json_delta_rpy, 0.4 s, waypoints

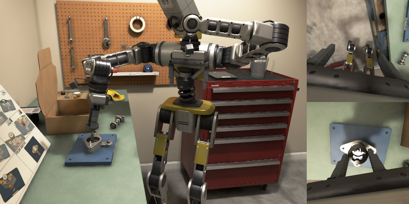R 541 -219 117, 14 -15 -98, -73 -68 0, 49. L 402 103 267, 0 0 -100, 0 -100 0, 110. Base. Camera 1230 305 472, -88 -36 -31, -38 93 1

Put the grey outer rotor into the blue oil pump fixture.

{"right": {"position": {"x": 0.7, "y": 0.2, "z": -8.9}, "rotation": {"roll": 0.1, "pitch": -0.2, "yaw": -0.1}, "grip": 0.39}, "left": {"position": {"x": -0.1, "y": 0.0, "z": 0.1}}}
